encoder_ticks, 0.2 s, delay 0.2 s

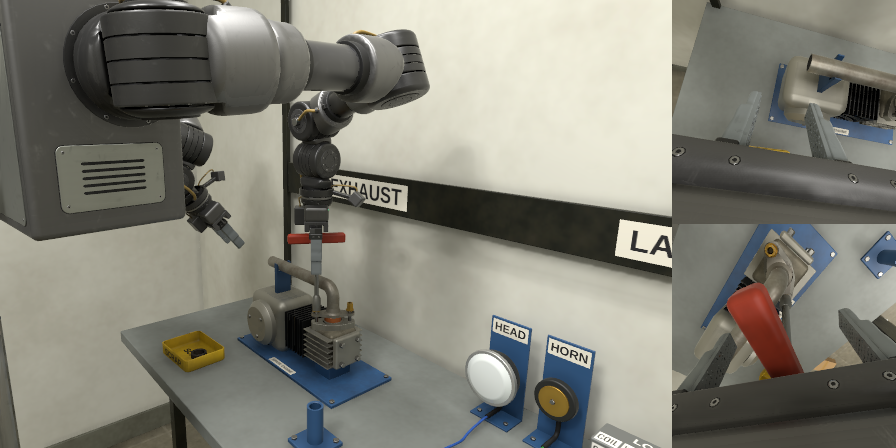R joints 94 4 -110 92 -70 3 43, 499 -38 266, 1 0 -100, -71 -71 -1, 110. L joints 94 26 -128 136 -70 -62 13, 465 217 267, 63 -7 -77, -11 -99 0, 48. Torso joints 926. Camera -176 -733 561, 71 67 -22, 69 -72 1
3120,2091,796,3094,1252,2084,2538,110,3114,2346,589,3601,1251,1342,2200,48,926

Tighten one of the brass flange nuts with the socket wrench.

3162,2049,830,3169,1273,1975,2567,110,3111,2355,594,3601,1257,1341,2185,48,926
